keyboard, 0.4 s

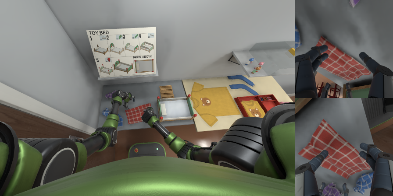R -4 946 311, -15 99 2, -34 -3 -94, 79, tips 0 -49 146, 12 47 147, -12 47 147. L -163 945 437, 11 99 -13, 57 5 82, 79, tips 0 48 145, 12 -48 147, -12 -47 147. Base. Camera 1004, 0 88 47, 100 0 0

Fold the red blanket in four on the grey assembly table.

R> a11 f4 s7 i1 e15 j1 L> d18 f2 s4 i1 e10
